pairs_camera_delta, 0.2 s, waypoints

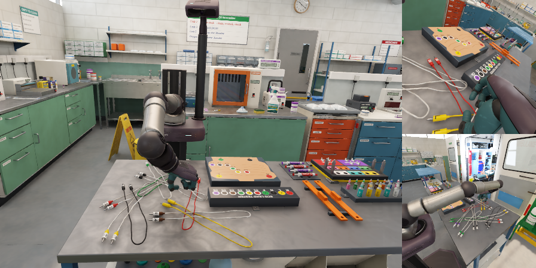R -64 190 827, -11 87 48, 90 -12 42, 11, tips 18 28 106, 17 66 108, 6 43 74, -10 40 66, -22 39 60. Base. Camera 506, 5 -95 -30

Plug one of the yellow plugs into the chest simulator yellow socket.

position x=-19 y=+21 z=+23 rotation rx=+0.1 ry=-0.5 rz=-0.1 grip=-1 thumb thumb_x=+0 thumb_y=+0 thumb_z=+0 index index_x=+0 index_y=+0 index_z=+0 middle middle_x=+0 middle_y=+0 middle_z=+1 ring ring_x=+0 ring_y=+0 ring_z=+0 little little_x=+0 little_y=+0 little_z=+0 | base forward=+0 left=+0 turn_left=+0.0
